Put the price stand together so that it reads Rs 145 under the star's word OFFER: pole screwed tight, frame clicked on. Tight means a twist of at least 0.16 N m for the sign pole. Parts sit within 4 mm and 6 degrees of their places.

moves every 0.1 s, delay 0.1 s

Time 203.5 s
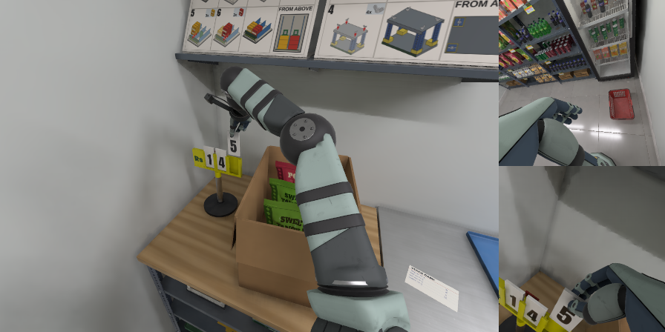C533 R483577421464592517542500591001t512533604i519546605m505546604r491536547e522542332 L389531167470593521471470591081t513510603i518411604m503411605r489410602e444513217 E453533

R501502497502499500500
R501504497502499500500
R500505497502498500500e510505504
R500505497
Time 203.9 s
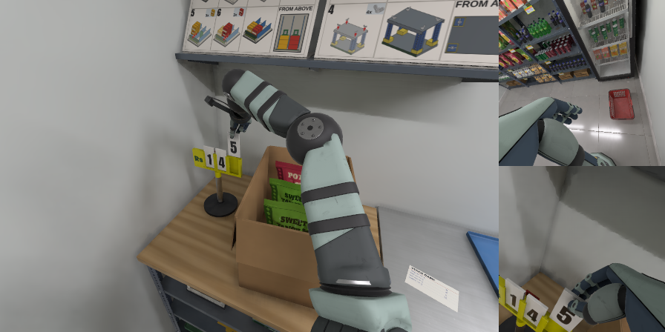C533 R483579421464592518541497591001t512533604i519546605m505546604r491536547e526542333 L389531167470593521471470591081t513510603i518411604m503411605r489410602e443513217 E453533

R501506498
R500505498501500501500
R500505498 L500500498
R500502498500500500500
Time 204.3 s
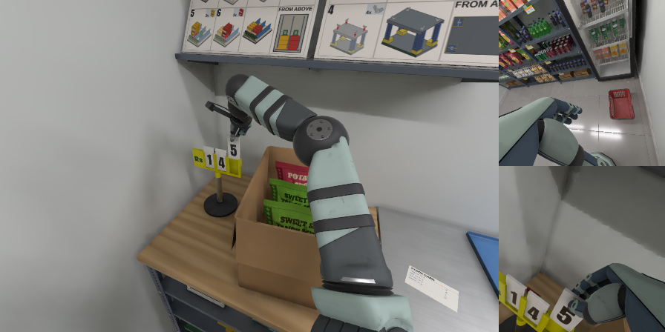C533 R483581420464591519540497592001t512533604i519546605m505546604r491536547e528543333 L389531167470593521471470591081t513510603i518411604m503411605r489410602e444513217 E453533

hold
R500499498
hold
hold
